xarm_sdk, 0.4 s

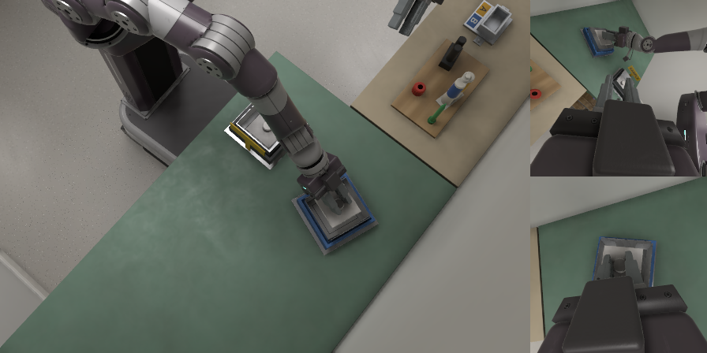R 677 -147 88, 70 -9 -71, -13 -99 0, 25. L 562 185 296, 11 -87 -47, -76 -38 53, 22. Base. Camera 684 -482 1314, -14 22 -96, 80 60 2
right.set_servo_cartesian([676.7, -146.8, 87.9, -179.7, -45.2, -7.5])
right.set_gripper_position(224)
left.set_servo_cartesian([562.4, 185.4, 295.7, 132.0, -44.9, -25.4])
left.set_gripper_position(201)
base.move(0.0, 0.0, 0.0)

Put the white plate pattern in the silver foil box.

right.set_servo_cartesian([678.3, -149.8, 44.6, -179.5, -46.0, -8.0])
right.set_gripper_position(170)
left.set_servo_cartesian([562.7, 185.3, 295.5, 131.9, -44.8, -25.4])
base.move(0.0, -0.1, 0.0)
